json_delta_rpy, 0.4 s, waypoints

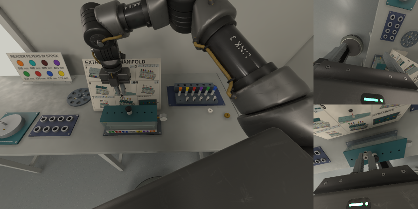R 541 -15 218, 0 0 -100, -34 -94 0, 13. L 420 419 380, -1 0 -100, 92 -39 0, 110. Base. Head -21 52. Camera 120 -27 621, 57 -22 -79, -36 -93 0

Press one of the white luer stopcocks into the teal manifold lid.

{"right": {"position": {"x": -19.5, "y": 88.5, "z": -22.2}, "rotation": {"roll": 0.1, "pitch": -0.2, "yaw": 0.0}, "grip": 0.00}, "left": {"position": {"x": 0.2, "y": 0.3, "z": -0.2}}, "head": {"pan": 0.1, "tilt": 0.0}}
